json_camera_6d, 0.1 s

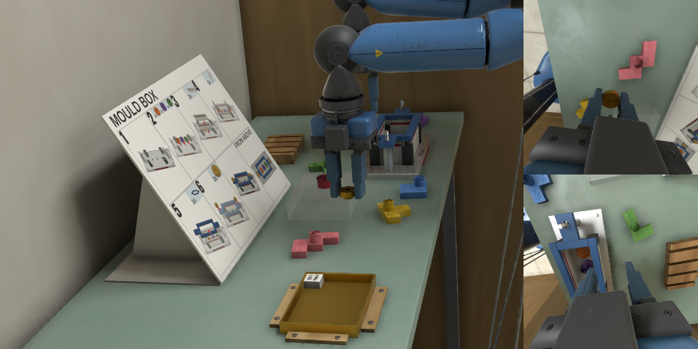R 192 -133 1718, 10 94 32, -97 2 24, 48. L 137 23 1386, 9 94 32, -92 -4 39, 29. Base. Camera 565, -10 -94 -32
{"right": {"position": [0.192, -0.133, 1.718], "rotation": [-0.216, 0.330, -0.919, -0.971, 0.024, 0.237], "gripper": 0.048}, "left": {"position": [0.137, 0.023, 1.386], "rotation": [-0.381, 0.332, -0.863, -0.920, -0.040, 0.391], "gripper": 0.029}, "base": [0.000, 0.000, 0.000]}

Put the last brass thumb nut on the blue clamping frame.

{"right": {"position": [0.190, -0.131, 1.716], "rotation": [-0.215, 0.334, -0.918, -0.971, 0.027, 0.238], "gripper": 0.048}, "left": {"position": [0.135, 0.025, 1.385], "rotation": [-0.380, 0.338, -0.861, -0.919, -0.038, 0.391], "gripper": 0.026}, "base": [0.028, 0.016, 0.054]}
